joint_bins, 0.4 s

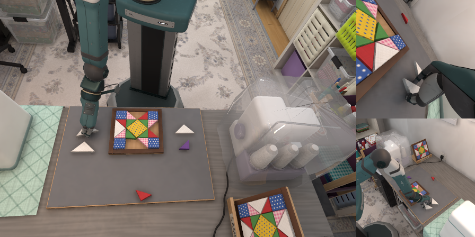R joints 5 53 114 -27 -25, 590 -46 27, 7 -26 -96, 97 25 0, 16, tips 15 25 124, 16 68 125, 7 44 69. Torso joints 642. Base. Camera 937 280 782, -56 -1 -83, -23 96 14

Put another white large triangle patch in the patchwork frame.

123 136 141 80 54 0 128 128 128 128 128 128 128 128 128 128 128 128 128
